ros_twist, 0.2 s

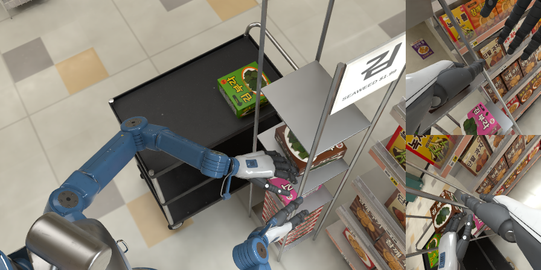R 693 -43 1180, 34 88 -33, 63 -47 -62, 66, tips 98 125 123, 48 204 137, 8 221 141, -33 210 133, -70 175 117. L 763 37 1042, 28 -22 -94, -90 28 -33, 15, tips 97 -125 123, 42 -156 170, 8 -166 179, -26 -156 172, -58 -132 148. Camera 308 -475 2728, 18 43 -88, 87 -49 -6

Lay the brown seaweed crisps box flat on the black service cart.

right_twist: {linear: {x: 0.000, y: 0.000, z: 0.000}, angular: {x: 0.00, y: 0.00, z: 0.00}}
right_gripper: {position: 0.067}
right_thumb: {thumb_x: 0.000, thumb_y: 0.000, thumb_z: 0.000}
right_index: {index_x: 0.000, index_y: 0.000, index_z: 0.000}
right_middle: {middle_x: 0.000, middle_y: 0.000, middle_z: 0.000}
right_ring: {ring_x: 0.000, ring_y: 0.000, ring_z: 0.000}
right_little: {little_x: 0.000, little_y: 0.000, little_z: 0.000}
left_twist: {linear: {x: -0.038, y: 0.037, z: 0.098}, angular: {x: -0.05, y: -0.16, z: 0.08}}
left_gripper: {position: 0.016}
left_thumb: {thumb_x: 0.000, thumb_y: 0.000, thumb_z: 0.000}
left_index: {index_x: 0.000, index_y: 0.000, index_z: 0.000}
left_middle: {middle_x: 0.000, middle_y: 0.008, middle_z: 0.007}
left_ring: {ring_x: 0.000, ring_y: 0.000, ring_z: 0.000}
left_little: {little_x: 0.000, little_y: 0.000, little_z: 0.000}
